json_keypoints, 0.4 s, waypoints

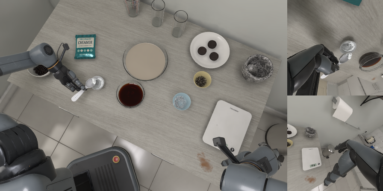R 619 4 406, 0 0 -100, 100 0 0, 96, tips 17 -13 122, 29 106 123, 6 107 125, -18 107 121. L 178 461 85, 51 -85 -14, 20 -4 98, 0, tips 17 -40 123, 24 -56 124, 6 -54 123, -14 -43 57. Camera 364 108 1053, 6 23 -97, 95 -32 -1
{"right": {"points": [618.6, 3.6, 525.8, 560.5, 3.6, 405.9, 676.5, 3.6, 405.8], "thumb": [16.8, -12.7, 121.9], "index": [29.1, 106.0, 123.5], "middle": [5.6, 107.0, 124.6], "ring": [-18.0, 106.8, 121.1]}, "left": {"points": [116.2, 563.0, 100.9, 179.8, 461.0, 94.3, 175.8, 461.7, 74.7], "thumb": [17.0, -40.2, 123.5], "index": [24.3, -55.6, 124.4], "middle": [5.6, -54.1, 123.2], "ring": [-13.5, -42.6, 56.9]}}

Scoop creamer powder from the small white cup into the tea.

{"right": {"points": [618.6, 3.4, 525.8, 560.5, 3.4, 405.9, 676.5, 3.4, 405.8]}, "left": {"points": [122.8, 559.7, 108.0, 185.1, 456.8, 101.5, 181.1, 457.6, 81.9], "thumb": [18.2, -52.1, 119.4], "index": [24.3, -49.4, 122.0], "middle": [5.6, -48.5, 120.4], "ring": [-13.4, -42.4, 57.3]}}
